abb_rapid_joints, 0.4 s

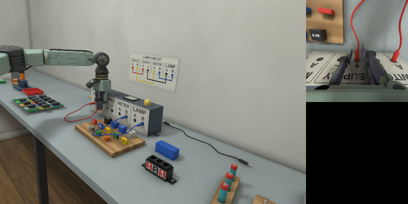R joints -36 100 91 76 -99 -90 -29, 837 -24 67, 3 -1 -100, 18 98 0, 26. Torso joints 619. Base. Camera 110 -703 392, 85 45 -27, 49 -87 9
MoveAbsJ [-36.4,99.5,90.7,76.3,-98.7,-90.2,-29.5], vmax, fine, tool0;
g_MoveTo 26.3;
Set_torso [619.3];
Set_base [0.0,0.0,0.0];

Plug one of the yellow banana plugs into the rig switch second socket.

MoveAbsJ [-37.2,100.2,89.9,77.4,-99.2,-90.9,-30.1], vmax, fine, tool0;
